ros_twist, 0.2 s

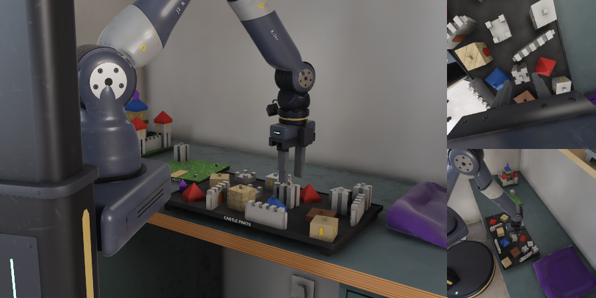R 365 -318 838, 0 0 -100, 86 -52 0, 46. Base. Camera -829 -439 1202, 94 22 -25, 23 -97 1

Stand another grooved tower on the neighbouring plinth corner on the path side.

twist: {linear: {x: 0.001, y: 0.010, z: -0.052}, angular: {x: 0.00, y: 0.00, z: 0.00}}
gripper: {position: 0.046}
cmd_vel: {linear: {x: 0.000, y: 0.000}, angular: {z: 0.00}}
